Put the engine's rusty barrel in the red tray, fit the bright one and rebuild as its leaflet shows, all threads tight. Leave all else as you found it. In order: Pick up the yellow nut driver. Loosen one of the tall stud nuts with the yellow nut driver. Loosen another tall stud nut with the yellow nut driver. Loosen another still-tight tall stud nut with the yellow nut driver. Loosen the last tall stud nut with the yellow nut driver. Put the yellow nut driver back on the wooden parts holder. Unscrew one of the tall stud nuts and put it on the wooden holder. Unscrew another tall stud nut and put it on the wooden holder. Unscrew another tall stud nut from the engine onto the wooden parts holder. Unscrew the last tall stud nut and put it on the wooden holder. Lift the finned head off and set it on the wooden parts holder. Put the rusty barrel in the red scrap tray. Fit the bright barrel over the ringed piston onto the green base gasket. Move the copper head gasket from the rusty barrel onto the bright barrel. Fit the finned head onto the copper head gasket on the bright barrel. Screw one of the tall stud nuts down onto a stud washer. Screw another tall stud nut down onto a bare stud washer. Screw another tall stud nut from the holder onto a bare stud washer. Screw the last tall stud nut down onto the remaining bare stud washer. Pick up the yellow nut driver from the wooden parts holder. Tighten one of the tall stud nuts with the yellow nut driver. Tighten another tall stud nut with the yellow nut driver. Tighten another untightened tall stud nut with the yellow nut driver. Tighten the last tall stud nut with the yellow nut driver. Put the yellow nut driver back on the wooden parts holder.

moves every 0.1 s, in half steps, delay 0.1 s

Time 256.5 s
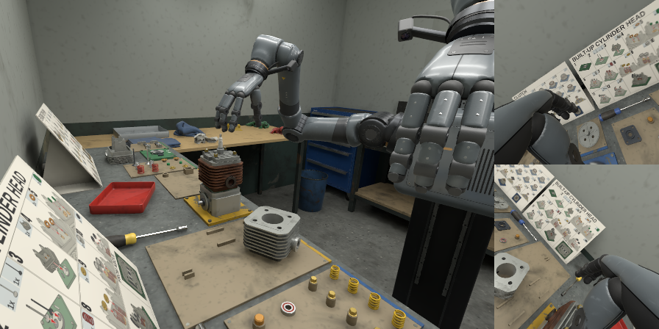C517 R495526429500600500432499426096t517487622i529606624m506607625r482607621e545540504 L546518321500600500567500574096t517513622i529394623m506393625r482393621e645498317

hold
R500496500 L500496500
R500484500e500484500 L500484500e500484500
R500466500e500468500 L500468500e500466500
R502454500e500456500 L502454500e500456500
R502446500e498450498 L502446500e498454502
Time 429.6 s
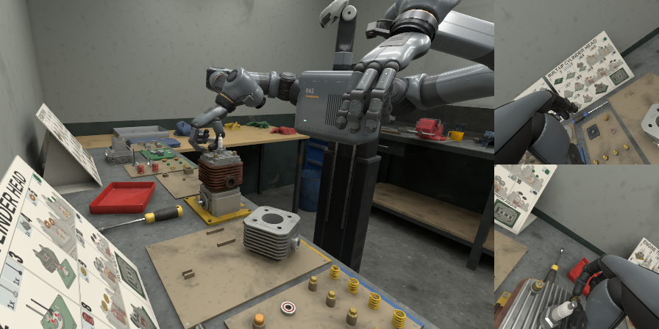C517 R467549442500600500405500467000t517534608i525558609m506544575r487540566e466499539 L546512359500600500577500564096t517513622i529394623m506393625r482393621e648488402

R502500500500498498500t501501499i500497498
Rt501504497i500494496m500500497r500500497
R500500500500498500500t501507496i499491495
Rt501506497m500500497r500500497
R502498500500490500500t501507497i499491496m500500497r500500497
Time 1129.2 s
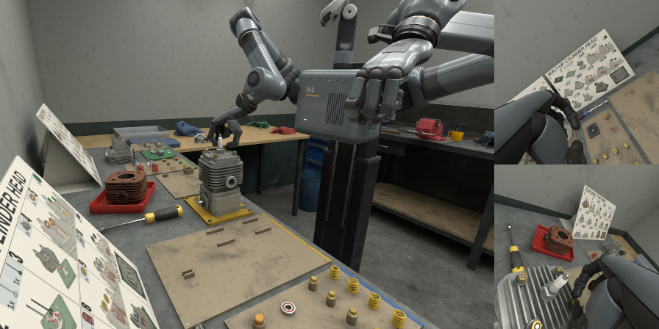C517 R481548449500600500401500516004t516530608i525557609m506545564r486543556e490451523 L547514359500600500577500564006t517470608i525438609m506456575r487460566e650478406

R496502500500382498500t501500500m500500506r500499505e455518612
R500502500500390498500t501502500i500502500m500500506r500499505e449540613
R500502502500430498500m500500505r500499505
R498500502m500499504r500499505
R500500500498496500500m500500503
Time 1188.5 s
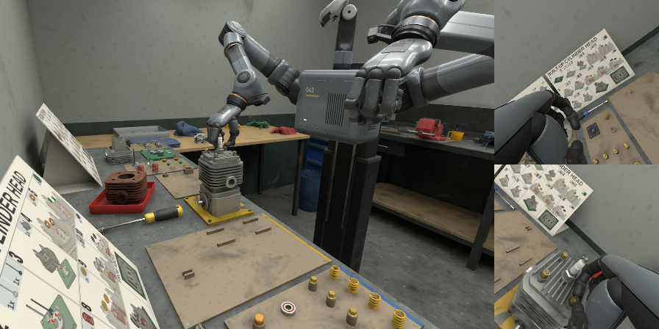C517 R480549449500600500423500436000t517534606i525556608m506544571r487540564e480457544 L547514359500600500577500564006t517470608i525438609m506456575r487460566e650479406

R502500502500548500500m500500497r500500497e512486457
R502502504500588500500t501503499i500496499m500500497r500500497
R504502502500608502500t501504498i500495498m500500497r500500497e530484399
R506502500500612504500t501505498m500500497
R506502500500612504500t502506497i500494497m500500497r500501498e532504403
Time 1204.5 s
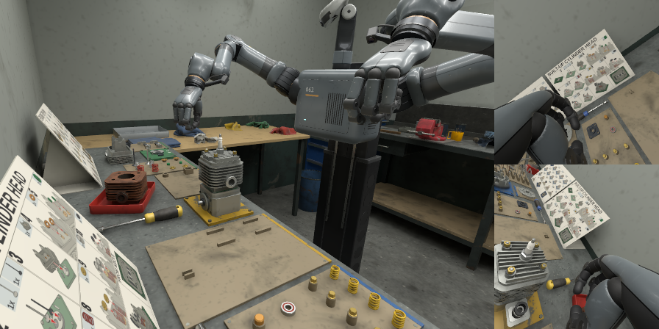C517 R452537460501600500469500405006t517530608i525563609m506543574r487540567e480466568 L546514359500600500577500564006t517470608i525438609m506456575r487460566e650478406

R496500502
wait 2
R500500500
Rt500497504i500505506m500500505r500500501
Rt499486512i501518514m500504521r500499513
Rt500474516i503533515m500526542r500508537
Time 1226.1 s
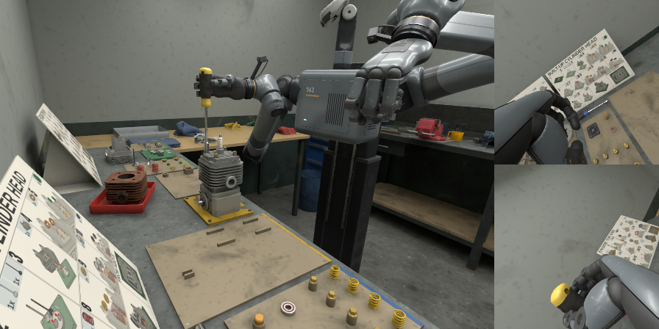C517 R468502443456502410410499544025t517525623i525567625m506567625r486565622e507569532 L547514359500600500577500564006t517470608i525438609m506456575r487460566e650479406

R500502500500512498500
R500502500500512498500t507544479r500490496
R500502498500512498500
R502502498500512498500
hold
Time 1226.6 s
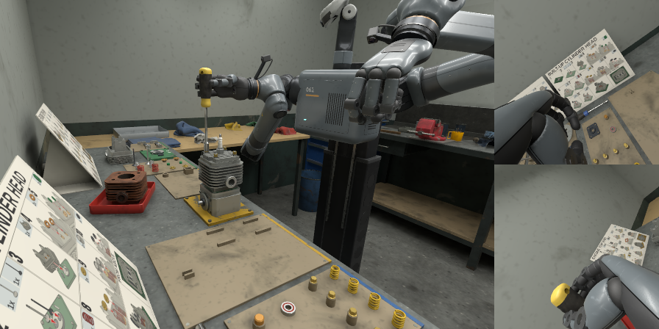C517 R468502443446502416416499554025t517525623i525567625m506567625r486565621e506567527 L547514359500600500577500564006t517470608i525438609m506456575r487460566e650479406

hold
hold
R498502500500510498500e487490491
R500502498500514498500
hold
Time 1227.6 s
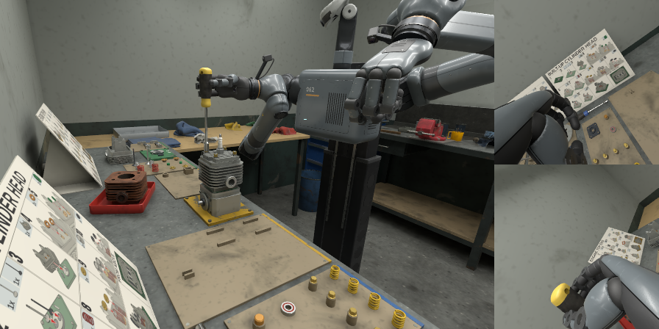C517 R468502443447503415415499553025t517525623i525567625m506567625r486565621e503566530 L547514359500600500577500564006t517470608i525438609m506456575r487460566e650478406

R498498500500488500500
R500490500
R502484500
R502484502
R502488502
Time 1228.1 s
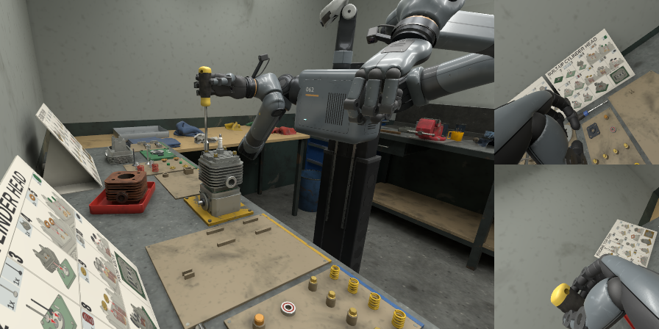C517 R467500443453503412412499547025t517525623i525567625m506567625r486564621e503566531 L546514359500600500577500564006t517470608i525438609m506456575r487460566e650478406

R500492500500498498500r500492497
R499494492500490498500e490496503
R500496482502480496500
R501498470503466494500
R502498458505454494500
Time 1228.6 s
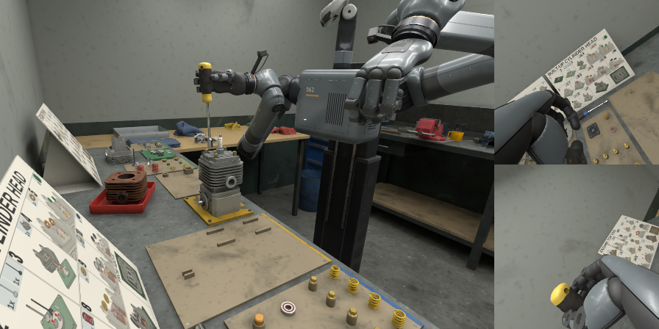C517 R468499440463505407407501537025t518525623i525567625m506566625r486564621e501565531 L546514359500600500577500564006t517470608i525438609m506456575r487460566e650478406

R504498450505448494500e477488514
R505496445505444492500e469480511
R507498445507442491500e465476509
R510500451507442491500t504545479m500486494e461472511
R514502473505444492500e460472525
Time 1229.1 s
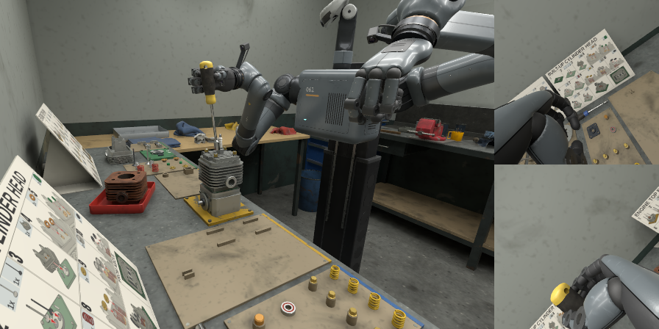C517 R470498427508510401401507493025t518525623i525567625m506566625r486564621e495561533 L546514359500600500577500564006t517470608i525438609m506456575r487460566e650478406

R520504496505444492500e461472537
R523506510507442491500e463470539
R525506512507442491500
R527506510507446491500
R525504508505452492500
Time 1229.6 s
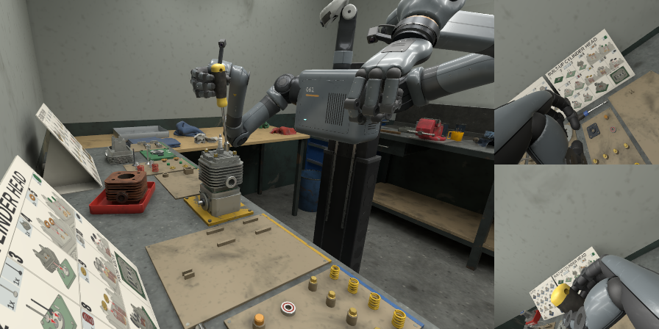C517 R478500425562512422422518440025t517525623i525567625m506566625r486564621e484552541 L546514359500600500577500564006t517470608i525438609m506456575r487460566e650478406

R521502506503464494500
R514502505502476498500
R506502503502488500500
hold
hold
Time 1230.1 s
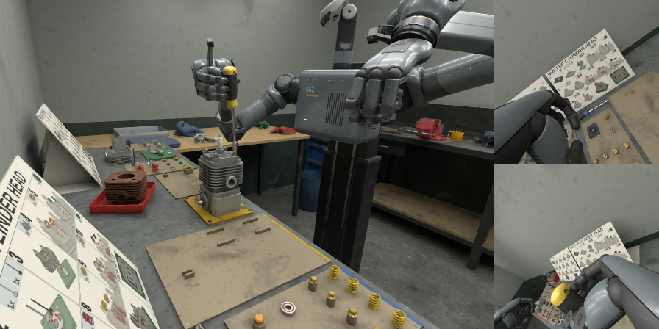C517 R483500427579511440439522424025t517525623i525566625m506566625r486564621e482550541 L546514359500600500577500564006t517470608i525438609m506456575r487460566e650478406

hold
R500496496496496500500
R499494492494494500500
R500496494496496500500
hold
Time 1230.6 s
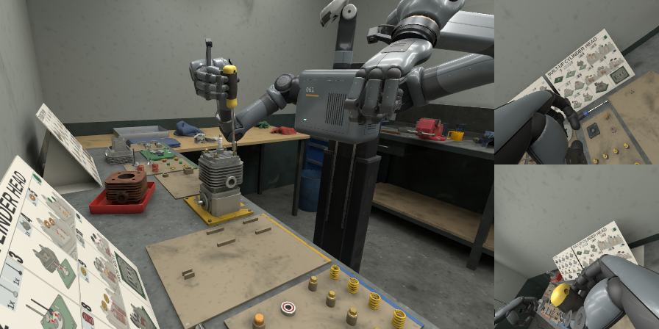C517 R483500426581510442441520422025t517525623i525566625m506566625r486564621e482550539 L546514359500600500577500564006t517470608i525438609m506456575r487460566e650478406

Rr500493498
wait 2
R500502502500502500500
R500506502500504500500
R500506500
R500506500500502500500
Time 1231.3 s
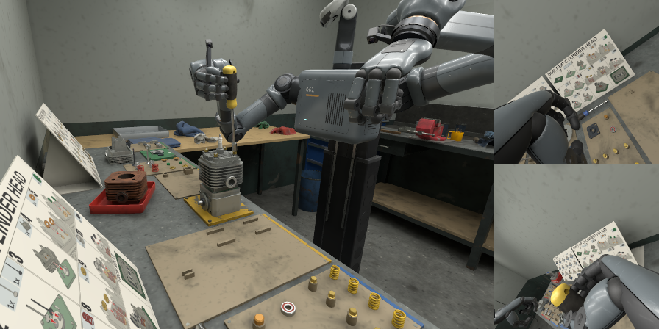C517 R483501426580509441440520422025t517525623i525566625m506566625r486564621e483550540 L546514359500600500577500564006t517470608i525438609m506456575r487460566e650478406

hold
R500502500500498498500
R500502500500484496500
R498502498500472494500
R496502498499466492500
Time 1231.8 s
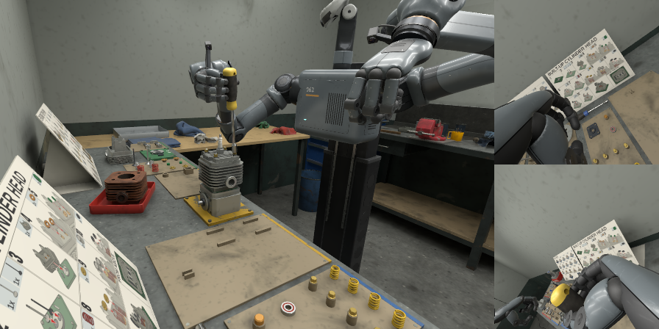C517 R483501426584508446446520418025t517525623i525566625m506566625r486565621e482549538 L547514359500600500577500564006t517470608i525438609m506456575r487460566e650478406

R496502498497464490500
R498502498497464492500
R500500500498466494500
R503496514492478497500
R506494528484492501500
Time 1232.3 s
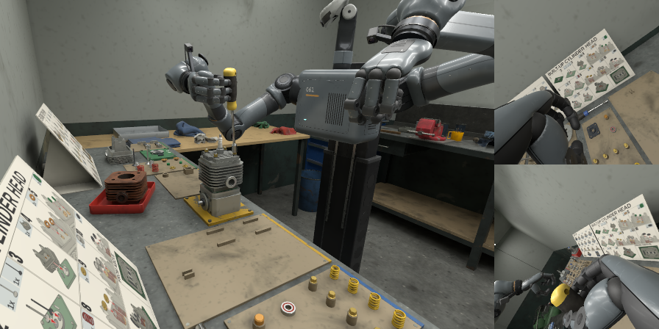C517 R483501427597500475476520405025t517525623i525566625m506566625r486565621e482546529 L546515359500600500577500564006t517470608i525438609m506456575r487460566e650478406

R507494536480500506500
R507494536478500504500
R509498531478500504500
R506500528480500504500
R505500518488500503500
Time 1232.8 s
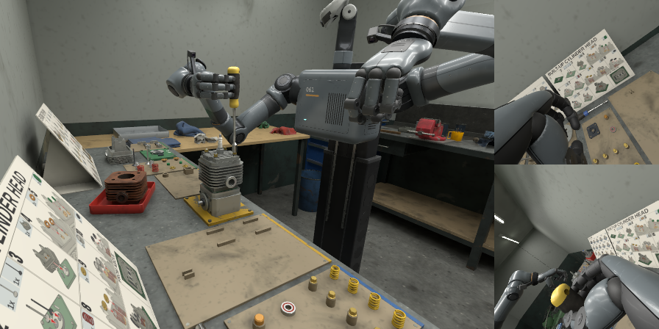C517 R485501435597500476476501403025t517525623i525566625m506566625r486565621e486553534 L546514359500600500577500564006t517470608i525438609m506456575r487460566e650478406

hold
R500500500
hold
hold
hold
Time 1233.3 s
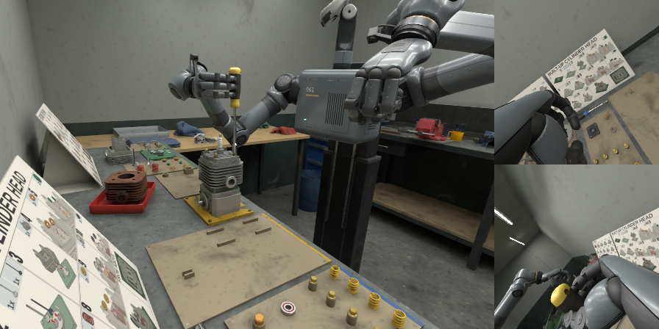C517 R485501437597500476476498403025t517525623i525566625m506566625r486565621e486553534 L546514359500600500577500564006t517470608i525438609m506456575r487460566e650478406

R502500502500512500500
R502500506500524500500
R503500508498530500500
R503500508498530500500
R504500506500530500500
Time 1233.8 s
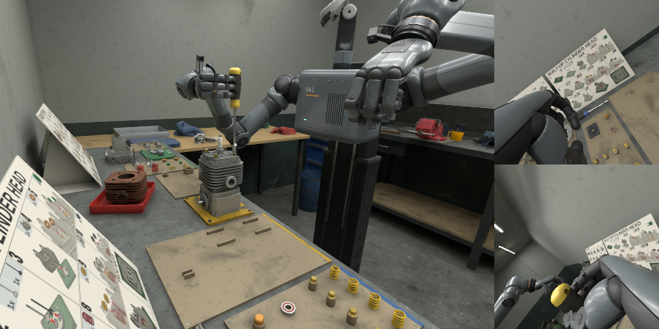C517 R485501437592500460460498409025t517525623i525566625m506566625r486564621e490558542 L547514359500600500577500564006t517470608i525438609m506456575r487460566e650478406

R504502504500530498500
R504502504498530498500
R504502506498530500500
R504500506500530500500
R504500504500530500500
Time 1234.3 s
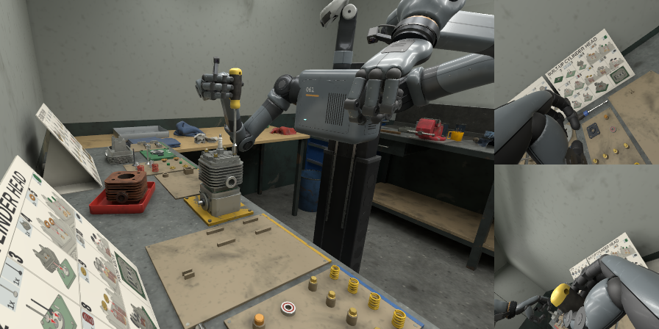C517 R486501438577500436436497424025t517525623i525566625m506566625r486564621e495563550 L547514359500600500577500564006t517470608i525438609m506456575r487460566e650478406

R504500504500530500500
R506500503498530500500
R506500503498530500500
R504500504500530500500
R504500502500530500500
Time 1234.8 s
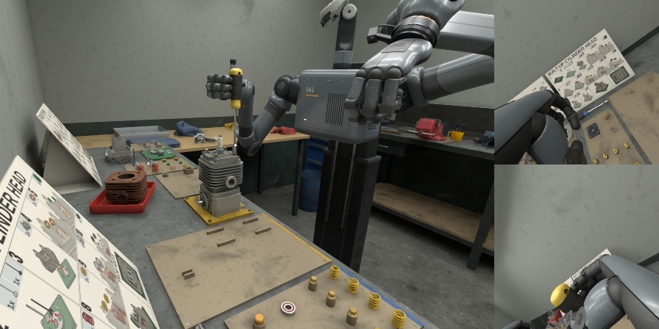C517 R486501438555500417417497445025t517525623i525566625m506566625r486564621e505569549 L547514359500600500577500564006t517470608i525438609m506456575r487460566e650478406

R506500501498530500500
R506500501498530500500
R504500502500530500500e540516477
R504500502500530500500e525510486
R506500501498530500500e517506489
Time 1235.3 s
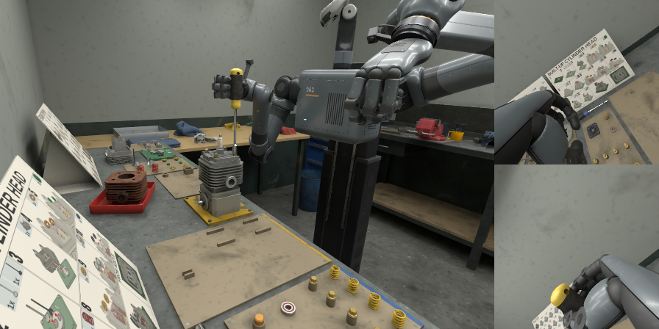C517 R487502439530500405405497470025t517525623i525566625m506566625r486564621e516574543 L547514359500600500577500564006t517470608i525438609m506456575r487460566e650479406

R506500501498530500500e513504487
R506500500500530500500e507500485
R506498500500530500500e501496484
R506500500500530500500e495496484
R506500500500530500500e486494481
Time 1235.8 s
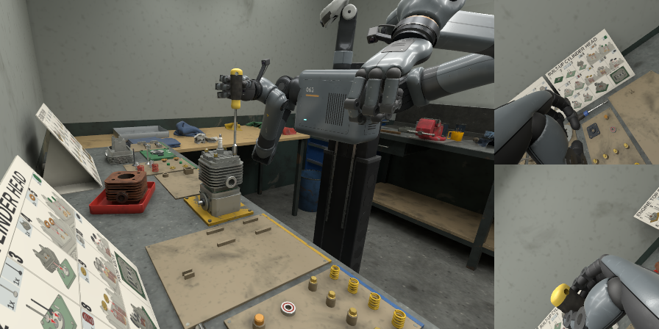C517 R488502439502500400400497498025t517525623i525566625m506566625r486564621e517574539 L547514359500600500577500564006t517470608i525438609m506456575r487460566e650478406

R506500500498530500500e480490478
R506500498498528500500e476486474
R504500498500528500500e473484470
R504500498500530500500e471480464
R506500498500530500500e471476460
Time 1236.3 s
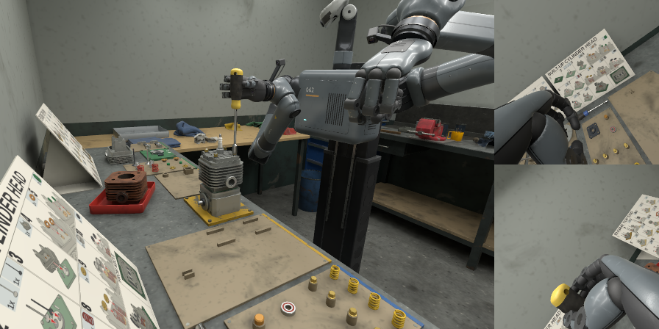C517 R488502439474499403403497526025t517525623i525566625m506566625r486564621e511571532 L546514359500600500577500564006t517470608i525438609m506456575r487460566e650479406

R506500498500530500500e474476458
R506500498500528500500
R504500498500516500500
hold
hold
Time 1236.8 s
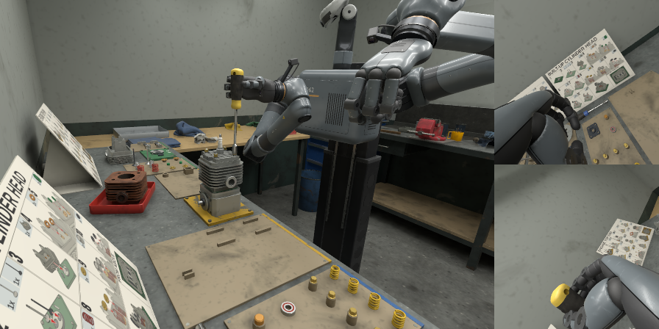C517 R489502439454499411411497546025t517525623i525566625m506566625r486564621e508567524 L547515359500600500577500564006t517470608i525438609m506456575r487460566e650479406

hold
R498500500500490500500e477492516
R498498500500482500500e470494529
R498494502
R498490502
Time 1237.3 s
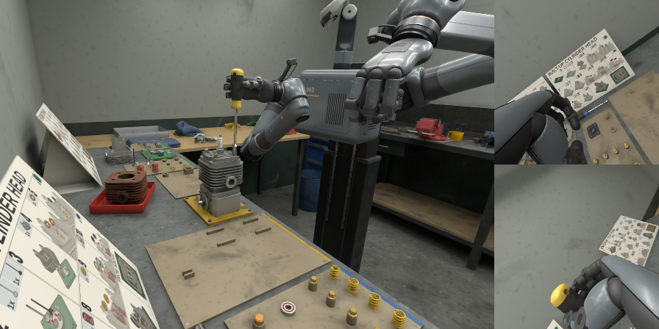C517 R489502438460500408408497540025t517525623i525566625m506566625r486564621e505567527 L547515359500600500577500564006t517470608i525438609m506456575r487460566e650479406

R500486500
R502484498
R500486500
R498492500500498500500
R494496500500490498500
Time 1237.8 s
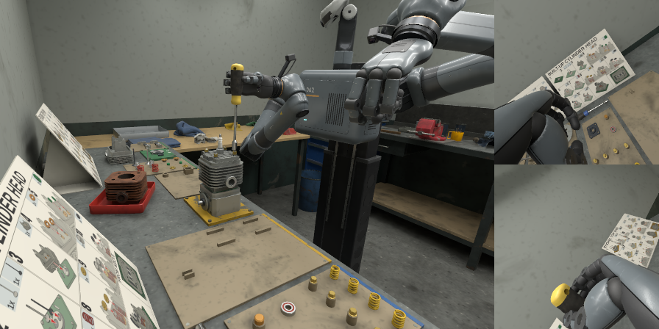C517 R489498438461500408408497539025t517525623i525566625m506566625r486564621e505566525 L547515359500600500577500564006t517470608i525438609m506456575r487460566e650479406

R486498497501480494500
R475500492505468488500e489502533
R469502487507456485500e483500540
R466504483507450483500e481498540
R466504479507446483500e477494534
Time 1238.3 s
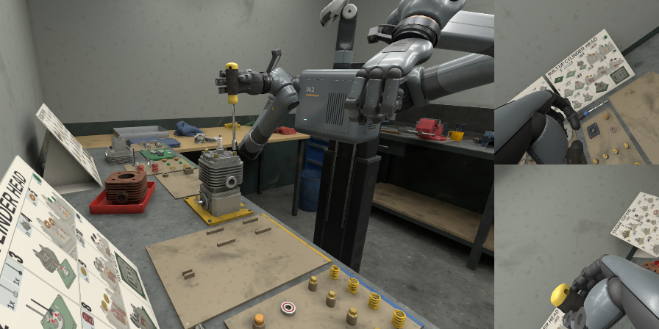C517 R484499435489505401401506511025t517525623i525566625m506566625r486564621e501566533 L547515359500600500577500564006t517470608i525438609m506456575r487460566e650478406

R470502478507448483500e472488526
R474504478505454486500e470482521
R483502483503466488500
R489502489503478492500
R494500495502488496500
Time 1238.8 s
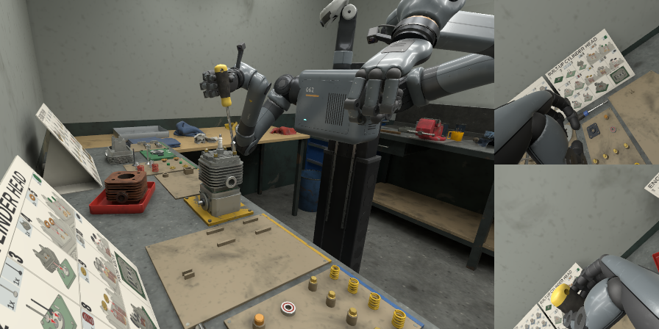C517 R478500430530508405406520472025t517525623i525566625m506566625r486565621e495562538 L546514359500600500577500564006t517470608i525438609m506456575r487460566e650479406

hold
hold
hold
R500500504502506500500
R499500508504512502500
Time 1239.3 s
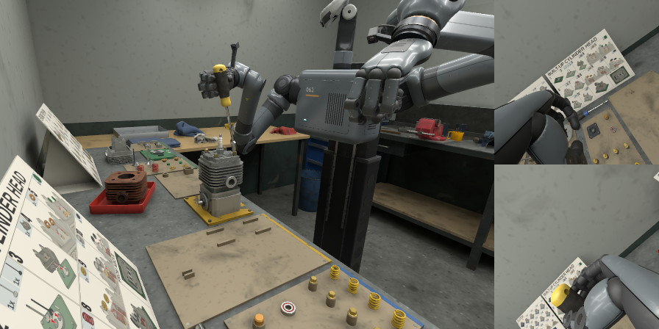C517 R478500430532508406407521471025t517525623i525566625m506566625r486565621e495562538 L546514359500600500577500564006t517470608i525438609m506456575r487460566e650479406

R499500510502512502500
R499500510502510500500
R499500506502506500500
hold
hold
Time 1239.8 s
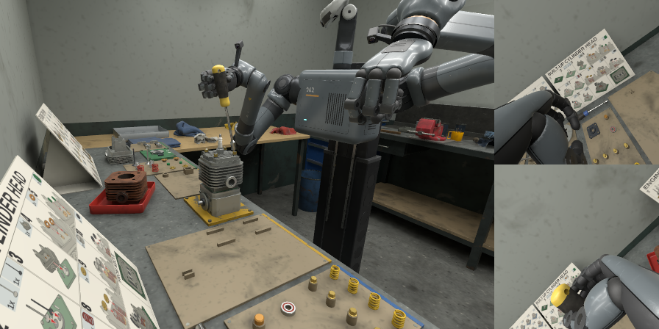C517 R477500432525510404405521478025t517525623i525566625m506566625r486565621e495562537 L546514359500600500577500564006t517470608i525438609m506456575r487460566e650479406

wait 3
R502504500
R502506498t507545479r500493497
R500506500
R500506500
Rr500494498
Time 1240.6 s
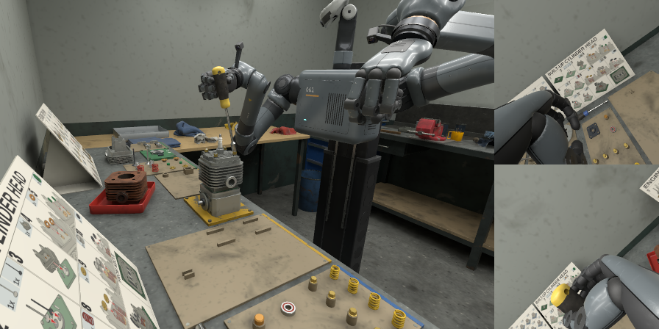C517 R477501432525510404405521478025t517525623i525566625m506566624r486564621e496563538 L546514359500600500577500564006t517470608i525438609m506456575r487460566e650479406

R500502500498492498500
R498504500496478496500
R496502500496468494500
R496502500496464494500
R498502500494462495500
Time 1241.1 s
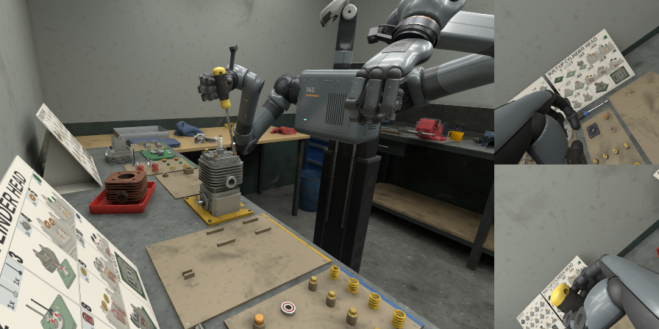C517 R477501432538507408409522464025t517525623i525566625m506566624r486565621e495563541 L547514359500600500577500564006t517470608i525438609m506456575r487460566e650479406

R498502500493462493500
R504500506492472499500
R517496515491486507500
R526496520489496513500
R530498522487500517500
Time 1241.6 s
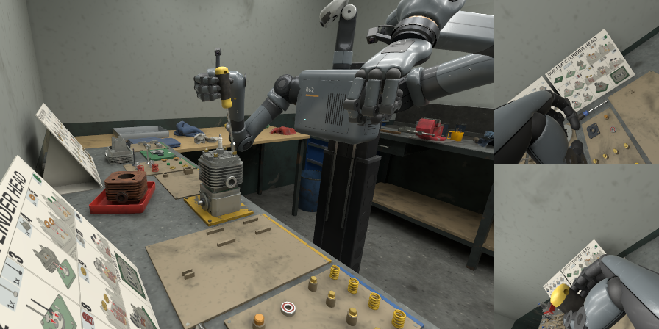C517 R480501434561500421422516439025t517525623i525566625m506567625r486565621e494562547 L546515359500600500577500564006t517470608i525438609m506456575r487460566e650479406

R528498522487500517500
R526500520487500515500
R519500514489500513500
hold
R502500502
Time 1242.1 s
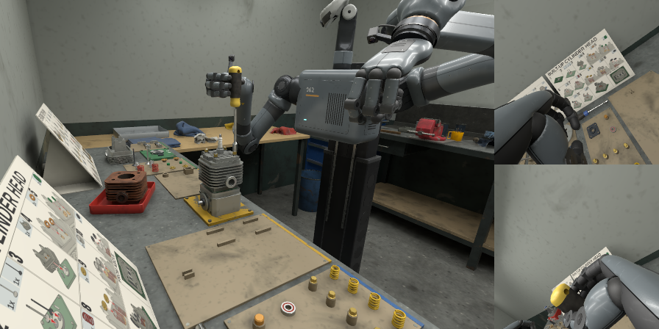C517 R486500438561500421421499439025t517525623i525566625m506566625r486565621e498565552 L547514359500600500577500564006t517470608i525438609m506456575r487460566e650479406

hold
hold
R498494498502504498500
R496490494504508496500
R495490492506510496500
R493496491506514496500
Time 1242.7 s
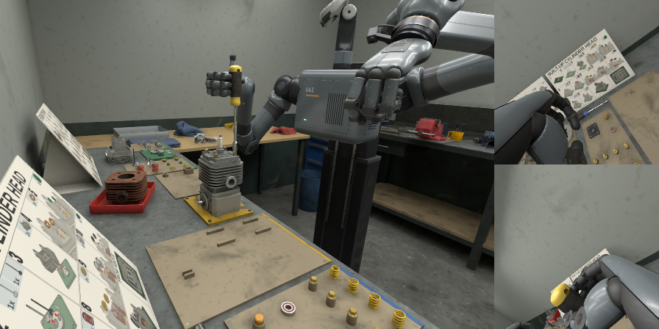C517 R485499438558501419419501442025t517525623i525566625m506566624r486565621e498565549 L546514359500600500577500564006t517470608i525438609m506456575r487460566e650479406

R491500491506516496500
R491500491507514493500
R491498491507514493500
R489500491506516496500
R489502491506516496500
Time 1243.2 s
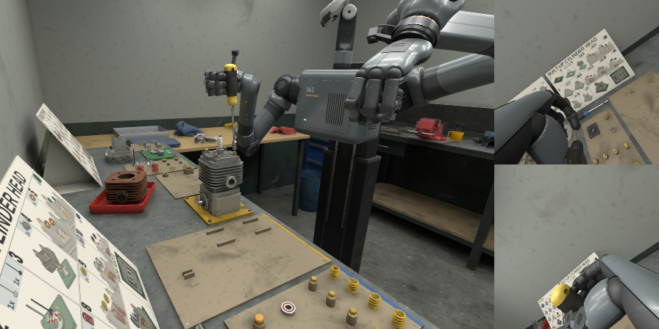C517 R482499435546504412412509454025t517525623i525566625m506566624r486565621e499566543 L546514359500600500577500564006t517470608i525438609m506456575r487460566e650479406

R491500491507516493500
R491500491507514493500
R489502491507514493500
R489502493506516496500t506545479r500495498
R489500493506516496500
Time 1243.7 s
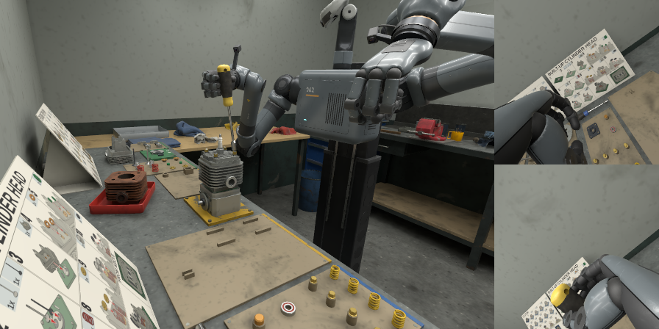C517 R479500432534507406407517468025t517525623i525566625m506566624r486565621e499565537 L546514359500600500577500564006t517470608i525438609m506456575r487460566e650479406

R490500495506514496500
R492500495506512496500
hold
hold
hold
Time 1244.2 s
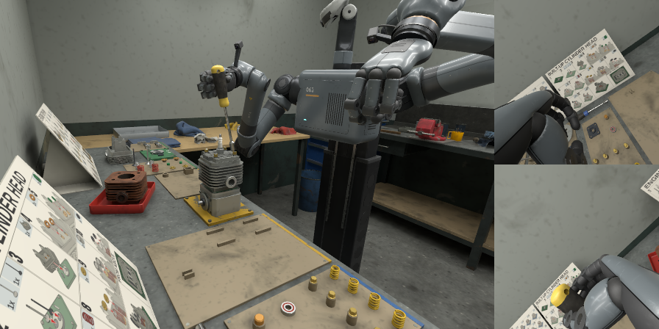C517 R477500431524510404405521478025t517525623i525566625m506567625r486565621e499564534 L547514359500600500577500564006t517470608i525438609m506456575r487460566e650479406

R500500502
R502502504
R504504504
R504506502
R502506502
hold
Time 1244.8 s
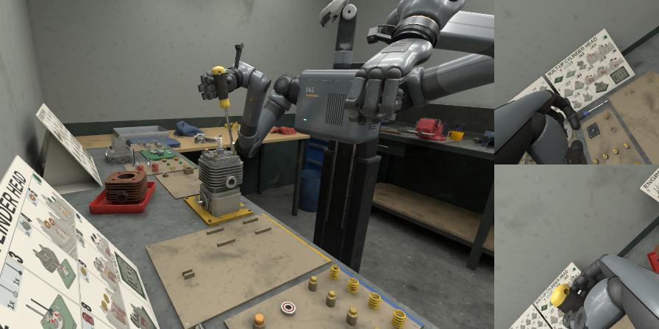C517 R477501431525510404405521478025t517525623i525566625m506567625r486565621e499565534 L547514359500600500577500564006t517470608i525438609m506456575r487460566e650479406

R500502500500498498500
R500502500498486496500
R498504500496472496500r499495499
R498504500494464495500
R496504502494464495500
